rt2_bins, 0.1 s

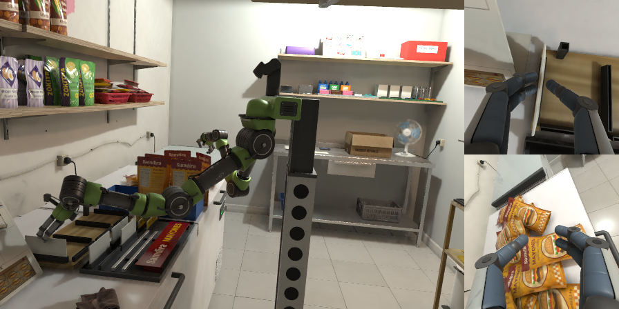R 451 -680 1105, 25 -74 -63, -90 6 -42, 42, tips 0 -30 146, 12 29 147, -12 29 147. L 760 516 953, 57 7 -82, 6 -100 -5, 13, tips 0 16 145, 12 -15 146, -12 -15 147. Base. Camera 14 1624 1477, 11 -98 -17, -99 -12 6

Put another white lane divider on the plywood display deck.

0 128 128 128 128 128 128 169 128 128 128 128 128 128 128 128 128 120 124 133 127 127 147 228 128 128 128 128 128 128 128 128 128 128 128 128
